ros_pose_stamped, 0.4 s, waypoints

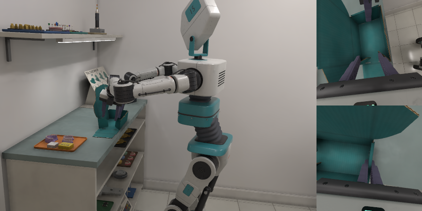R 572 -31 29, 25 8 -97, 29 -96 0, 9. L 523 155 76, 32 -35 -88, -93 -28 -22, 63. Base. Camera -356 1538 547, 38 -90 -24, -92 -40 4
right_pose: {position: {x: 0.5719, y: -0.0310, z: 0.0287}, orientation: {x: -0.980, y: -0.146, z: -0.131, w: 0.020}}
right_gripper: {position: 0.0086}
left_pose: {position: {x: 0.5232, y: 0.1551, z: 0.0756}, orientation: {x: 0.765, y: -0.597, z: 0.240, w: 0.040}}
left_gripper: {position: 0.0635}
base: {forward: 0.0000, left: 0.0000, turn_left: 0.000}

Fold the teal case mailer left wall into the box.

right_pose: {position: {x: 0.5721, y: -0.0309, z: 0.0277}, orientation: {x: -0.981, y: -0.146, z: -0.130, w: 0.020}}
right_gripper: {position: 0.0000}
left_pose: {position: {x: 0.4969, y: 0.2068, z: 0.0986}, orientation: {x: 0.767, y: -0.597, z: 0.232, w: 0.042}}
left_gripper: {position: 0.1258}
